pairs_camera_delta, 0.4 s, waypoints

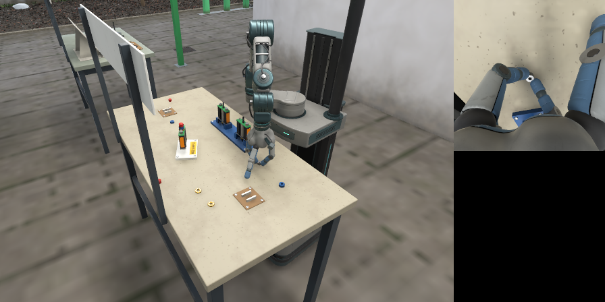R 133 40 1169, 2 82 58, -88 -26 41, 10, tips 0 -13 158, 117 0 144, 0 16 158, -118 0 144. Base. Camera 732, -2 -81 -58

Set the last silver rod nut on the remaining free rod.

position x=+0 y=-6 z=-4 rotation rx=-0.1 ry=-0.1 rz=+0.0 grip=-10 thumb thumb_x=+0 thumb_y=+5 thumb_z=-2 index index_x=-7 index_y=+0 index_z=+4 middle middle_x=+0 middle_y=-8 middle_z=-3 ring ring_x=+11 ring_y=+0 ring_z=+7 | base forward=+0 left=+0 turn_left=+0.0
